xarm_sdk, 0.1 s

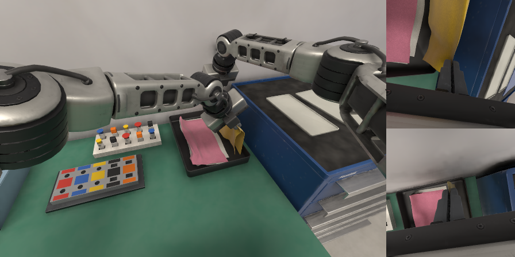R 670 -313 141, 41 -2 -91, -5 -100 0, 2. L 469 -294 133, 19 -61 -77, -4 -79 62, 2. Base. Head -20 40. Camera 120 -29 468, 72 -26 -64, -34 -94 0
right.set_servo_cartesian([670.0, -312.7, 140.9, -179.9, -24.0, -2.8])
right.set_gripper_position(17)
left.set_servo_cartesian([468.8, -294.2, 132.7, 141.2, -10.4, 5.0])
left.set_gripper_position(17)
base.move(0.0, 0.0, 0.0)
head.move(-20.1, 40.0)

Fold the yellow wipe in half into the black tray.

right.set_servo_cartesian([670.8, -307.6, 128.9, -180.4, -23.9, -2.7])
right.set_gripper_position(41)
left.set_servo_cartesian([468.7, -289.0, 120.8, 142.3, -10.3, 4.8])
left.set_gripper_position(39)
base.move(-0.1, 0.0, 0.0)
